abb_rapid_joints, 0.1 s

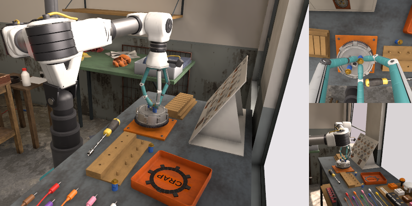R joints 104 31 -88 117 100 -93 -159, 509 -27 112, 0 0 -100, -41 -91 0, 17, tips 0 -15 199, 13 7 199, -13 8 200. Torso joints 297. Base. Camera 848 -803 482, -37 84 -40, 91 42 4
MoveAbsJ [104.0,30.9,-87.8,117.0,100.4,-92.8,-159.1], vmax, fine, tool0;
g_MoveTo 17.2;
Set_thumb [0.0,-14.8,199.3];
Set_index [13.0,7.4,199.5];
Set_middle [-13.2,7.7,200.1];
Set_torso [296.8];
Set_base [0.0,0.0,0.0];

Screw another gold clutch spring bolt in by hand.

MoveAbsJ [104.3,30.8,-88.0,117.0,100.6,-92.6,-162.5], vmax, fine, tool0;
Set_thumb [0.0,-14.5,199.0];
Set_index [13.2,7.6,199.6];
Set_middle [-13.3,8.1,199.5];
Set_base [0.0,-0.2,0.0];
